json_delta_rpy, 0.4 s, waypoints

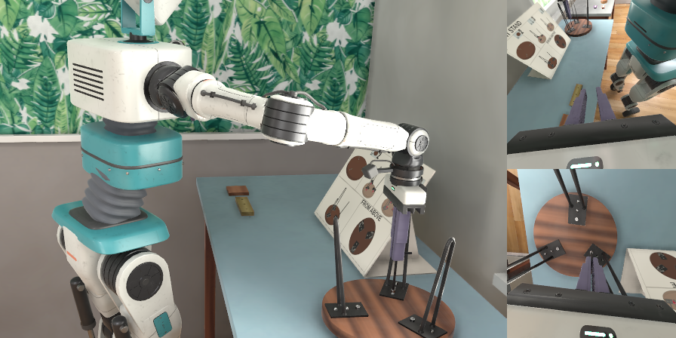R 359 -616 127, 0 0 -100, 55 83 0, 4. L 386 204 288, -13 -70 -71, -98 18 0, 24. Base. Camera -637 -1308 666, 61 74 -29, 77 -63 3

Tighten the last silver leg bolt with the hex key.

{"right": {"position": {"x": 0.0, "y": 0.0, "z": -1.1}, "rotation": {"roll": -0.1, "pitch": 0.0, "yaw": -47.7}, "grip": 0.00}, "left": {"position": {"x": 0.0, "y": -0.1, "z": -0.1}}, "base": {"forward": 0.1, "left": 0.1, "turn_left": 0.0}}
